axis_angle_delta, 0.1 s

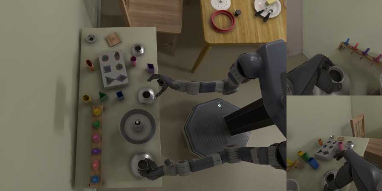R 485 -328 128, 78 8 -63, 10 -99 0, 87, tips 15 -5 125, 24 98 126, 6 97 126, -10 40 66, -21 39 60. L 675 67 43, 48 -66 -58, -81 -59 0, 35, tips 15 -11 125, 13 -78 125, 6 -44 63, -10 -42 57, -22 -41 52. Base. Camera 675 33 1499, -8 -24 -97, -95 31 1

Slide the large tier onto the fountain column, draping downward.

right position: 0.0 0.0 0.0; gripper: 8.7; thumb: 0.0 0.0 0.0; index: 0.0 0.0 0.0; middle: 0.0 0.0 0.0; ring: 0.0 0.0 0.0; little: 0.1 0.0 0.0
left position: 0.0 0.1 0.7; rotation: -0.19 0.98 -0.03 0.3; gripper: 2.0; thumb: 0.2 -3.3 -0.7; index: 0.5 3.2 -0.9; middle: 0.0 -0.1 -0.1; ring: 0.0 0.0 0.0; little: 0.0 -0.1 -0.1
